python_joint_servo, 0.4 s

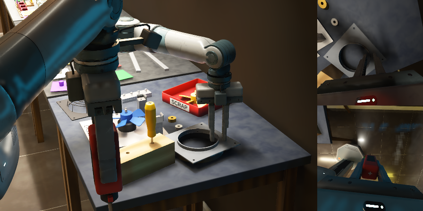R joints 150 63 -111 126 -50 102 -127, 367 -333 357, 0 0 -100, 17 -99 0, 42. L joints 84 46 -86 91 86 -90 133, 656 311 44, 0 0 -100, 100 -4 0, 24. Torso joints 603. Base. Camera 422 -1021 777, 4 91 -42, 100 -6 -3
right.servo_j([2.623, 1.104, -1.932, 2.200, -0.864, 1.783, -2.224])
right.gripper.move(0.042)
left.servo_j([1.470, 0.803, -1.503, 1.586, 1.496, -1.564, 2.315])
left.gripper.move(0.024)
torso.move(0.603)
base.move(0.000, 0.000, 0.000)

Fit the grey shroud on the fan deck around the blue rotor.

right.servo_j([2.624, 1.103, -1.931, 2.198, -0.863, 1.785, -2.224])
right.gripper.move(0.031)
left.servo_j([1.470, 0.802, -1.503, 1.583, 1.496, -1.565, 2.313])
left.gripper.move(0.001)
